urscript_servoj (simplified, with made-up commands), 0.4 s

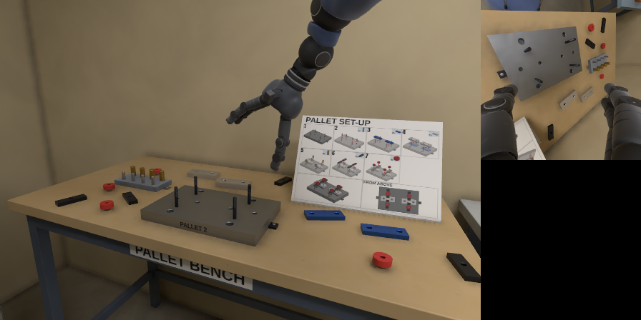R joints 20 93 -33 116 -49 18 64, 593 -503 1086, 25 51 -82, 51 65 56, 152, tips 0 -92 177, 15 90 178, -15 90 178. Torso joints 871. Base. Camera -187 -543 1239, 96 10 -26, 10 -99 1
servoj([0.3409, 1.6166, -0.5808, 2.0239, -0.8550, 0.3105, 1.1094])
rq_move(0)
set_thumb([0.000, -0.092, 0.177])
set_index([0.015, 0.090, 0.178])
set_middle([-0.015, 0.090, 0.178])
set_torso([0.871])
set_base([0.000, 0.000, 0.0000])

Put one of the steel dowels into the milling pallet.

servoj([0.4459, 1.5270, -0.6750, 2.0160, -0.8323, 0.3141, 1.1491])
set_torso([0.874])
